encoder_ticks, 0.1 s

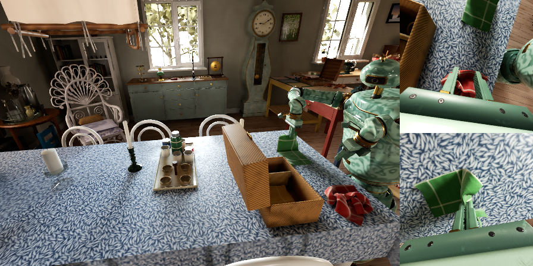R joints 112 28 -91 109 131 -110 102, 481 -79 120, 0 0 -100, 25 -97 0, 2. L joints 116 92 -77 141 143 -96 12, 367 277 196, 16 -39 -91, -93 -38 0, 34. Torso joints 181. Base. Camera 857 1073 683, 16 -88 -44, -99 -17 -3
3322,2361,1015,3289,3535,801,3214,2,3366,3096,1168,3649,3680,954,2186,34,181,0,0,2048

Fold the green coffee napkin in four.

3348,2302,993,3271,3548,794,3255,2,3366,3097,1168,3649,3681,955,2184,34,181,0,0,2048
